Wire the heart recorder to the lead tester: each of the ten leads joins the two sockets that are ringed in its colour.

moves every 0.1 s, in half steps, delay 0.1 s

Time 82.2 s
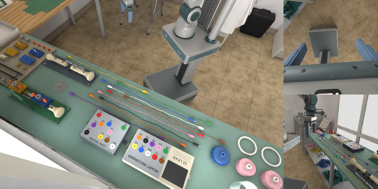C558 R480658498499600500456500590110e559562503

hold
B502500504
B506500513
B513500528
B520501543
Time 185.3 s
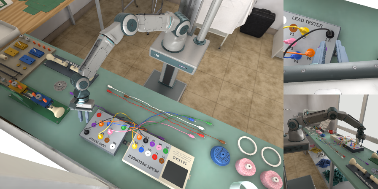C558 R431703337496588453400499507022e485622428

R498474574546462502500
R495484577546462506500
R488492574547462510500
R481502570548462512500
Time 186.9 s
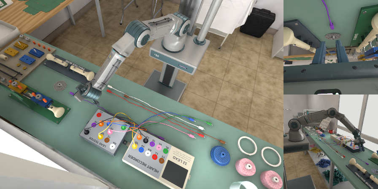C558 R409714385433564538451500413022e502625407

R476572522508484517500e499560478
R485556514e492550490
R493528504
hold
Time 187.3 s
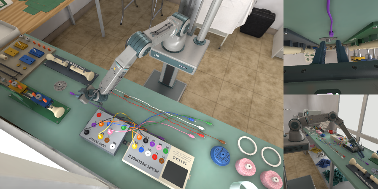C558 R405727389424555534459500409022e502634404

R500500500
hold
R495502503500502500503
R477504509
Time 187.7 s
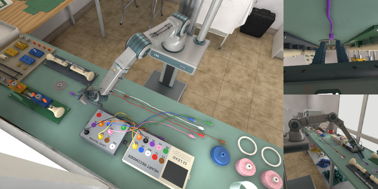C558 R404728389424555534459500409025e501635405

R463508516500504500500
R457510518500504500500
R460512515500504500500
R468520513
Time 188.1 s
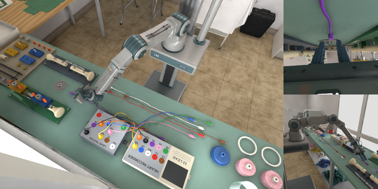C558 R397730392424555536457500410025e497639407

R476526513
R483524508
R489516505
R495508503
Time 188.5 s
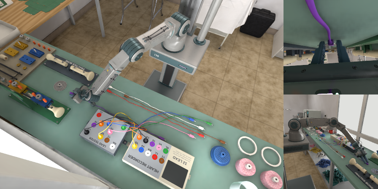C558 R392735394425555537456500410025e493647410

hold
hold
R497504503502500500475
hold
hold
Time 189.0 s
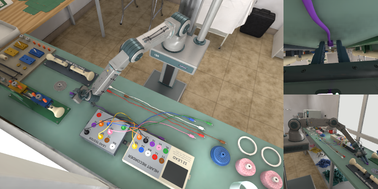C558 R392735394424554536457500410012e493647410

R501504504500500500500
hold
hold
R500472502
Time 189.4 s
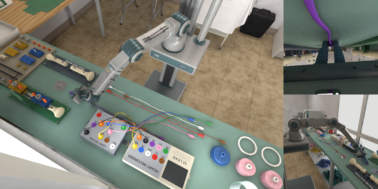C558 R392735394424554536457500410012e493647410

R503438497499502494500
R513406483490510484500
R526400472483518471500
R536412461477522460500
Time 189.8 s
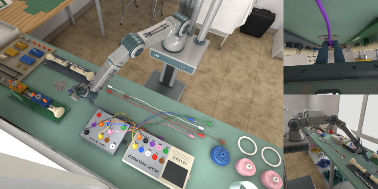C558 R393724393428559537454500411012e493637412

R546428459472524455500
R558442456469526454500
R566450455468526456500
R569458450464526457500
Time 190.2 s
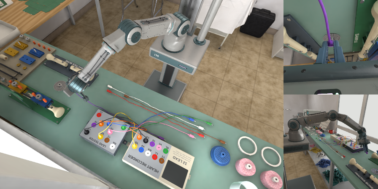C558 R402708385455583533440500420012e489627420

R568464448462526459500
R565470441460526460500
R561474435459526462500
R561480431457526464500
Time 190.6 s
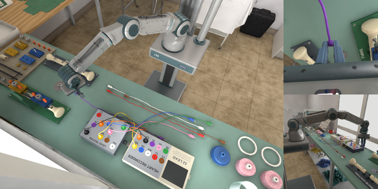C558 R417699372490599511424499434012e486625425

R558484428456526467500
R553490425454526469500
R550498419452526470500
R544510412451526474500
